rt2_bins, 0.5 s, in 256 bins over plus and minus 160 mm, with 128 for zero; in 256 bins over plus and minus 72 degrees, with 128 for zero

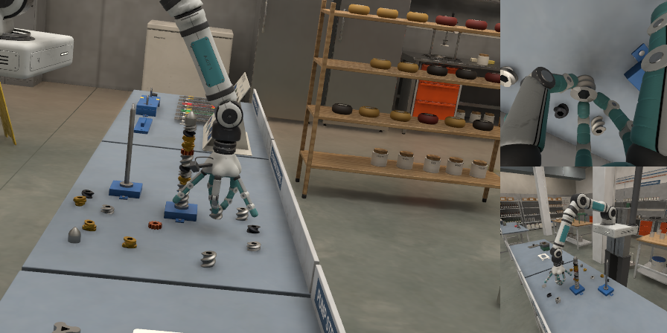R 619 115 72, 0 0 -100, 6 100 0, 29, tips 0 -26 146, 106 -34 135, 13 18 147, -12 16 146, -104 -34 137. Base. Camera 824 -1738 677, -7 97 -25, 99 10 13

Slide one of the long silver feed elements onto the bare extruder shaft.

0 51 115 180 128 128 122 232 128 130 127 126 129 130 127 126 127 129 127 128 130 129 130 128 128 128
